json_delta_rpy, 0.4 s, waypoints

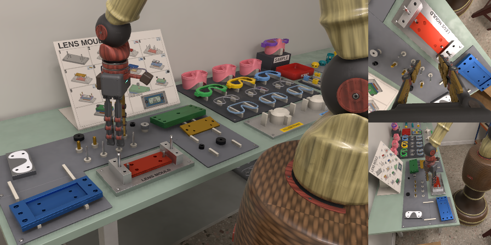R 568 -113 104, 0 0 -100, -25 97 0, 52. Base. Camera 108 604 573, 32 -83 -46, -93 -38 4

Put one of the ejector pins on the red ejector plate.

{"arm": {"position": {"x": 80.7, "y": 16.2, "z": -15.2}, "rotation": {"roll": -0.1, "pitch": -0.1, "yaw": -36.7}, "grip": 0.13}, "base": {"forward": 0.1, "left": 0.0, "turn_left": 0.0}}
